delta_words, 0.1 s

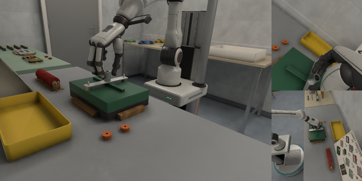R -105 197 712, 0 100 0, -73 0 -68, 38, tips 21 37 177, 33 96 179, 9 96 178, -14 57 94, -31 55 85. Camera 1145, 1 35 93, 100 -4 0

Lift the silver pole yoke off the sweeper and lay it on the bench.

R close 10t500505500i500493499m500495500r500500500l501500500
